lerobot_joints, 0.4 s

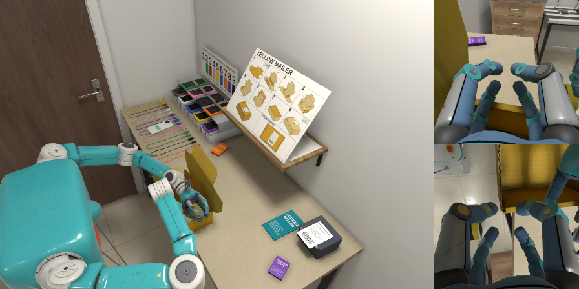R joints 83 46 -62 119 -96 97 -46, 404 -121 954, 18 1 -98, 70 -71 12, 34, tips 0 -24 123, 24 0 123, 0 24 123, -24 0 123. L joints 63 23 -60 84 -70 18 -92, 507 -136 957, 18 -97 -14, -66 -23 71, 22, tips 0 16 123, 15 0 123, 0 -20 124, -21 0 124. Torso joints 387. Base. Camera 242 -761 1900, 35 67 -65, 89 -46 0
{"right_j1.pos": 83.2, "right_j2.pos": 46.5, "right_j3.pos": -61.8, "right_j4.pos": 119.4, "right_j5.pos": -95.8, "right_j6.pos": 96.9, "right_j7.pos": -46.4, "right_grip.pos": 27, "right_thumb_x.pos": 0.0, "right_thumb_y.pos": -23.9, "right_thumb_z.pos": 123.2, "right_index_x.pos": 23.7, "right_index_y.pos": 0.0, "right_index_z.pos": 123.2, "right_middle_x.pos": 0.0, "right_middle_y.pos": 23.9, "right_middle_z.pos": 123.0, "right_ring_x.pos": -24.0, "right_ring_y.pos": 0.0, "right_ring_z.pos": 122.9, "left_j1.pos": 63.1, "left_j2.pos": 23.2, "left_j3.pos": -59.9, "left_j4.pos": 84.0, "left_j5.pos": -69.7, "left_j6.pos": 18.3, "left_j7.pos": -91.5, "left_grip.pos": 18, "left_thumb_x.pos": 0.0, "left_thumb_y.pos": 15.6, "left_thumb_z.pos": 123.0, "left_index_x.pos": 15.4, "left_index_y.pos": 0.0, "left_index_z.pos": 123.5, "left_middle_x.pos": 0.0, "left_middle_y.pos": -20.0, "left_middle_z.pos": 124.5, "left_ring_x.pos": -21.1, "left_ring_y.pos": 0.0, "left_ring_z.pos": 124.4, "t1.pos": 386.7, "forward.pos": 0.0, "left.pos": 0.0, "turn_left.pos": 0.0}

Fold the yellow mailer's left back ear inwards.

{"right_j1.pos": 83.3, "right_j2.pos": 46.5, "right_j3.pos": -61.7, "right_j4.pos": 119.3, "right_j5.pos": -95.5, "right_j6.pos": 97.1, "right_j7.pos": -46.5, "right_grip.pos": 27, "right_thumb_x.pos": 0.0, "right_thumb_y.pos": -24.0, "right_thumb_z.pos": 123.2, "right_index_x.pos": 23.6, "right_index_y.pos": 0.0, "right_index_z.pos": 123.4, "right_middle_x.pos": 0.0, "right_middle_y.pos": 24.0, "right_middle_z.pos": 122.9, "right_ring_x.pos": -24.1, "right_ring_y.pos": 0.0, "right_ring_z.pos": 122.9, "left_j1.pos": 64.1, "left_j2.pos": 25.2, "left_j3.pos": -60.0, "left_j4.pos": 86.4, "left_j5.pos": -70.1, "left_j6.pos": 17.7, "left_j7.pos": -89.5, "left_grip.pos": 15, "left_thumb_x.pos": 0.0, "left_thumb_y.pos": 15.0, "left_thumb_z.pos": 123.1, "left_index_x.pos": 14.9, "left_index_y.pos": 0.0, "left_index_z.pos": 123.0, "left_middle_x.pos": 0.0, "left_middle_y.pos": -15.7, "left_middle_z.pos": 122.9, "left_ring_x.pos": -17.1, "left_ring_y.pos": 0.0, "left_ring_z.pos": 122.9, "t1.pos": 386.8, "forward.pos": 0.1, "left.pos": 0.0, "turn_left.pos": 0.0}
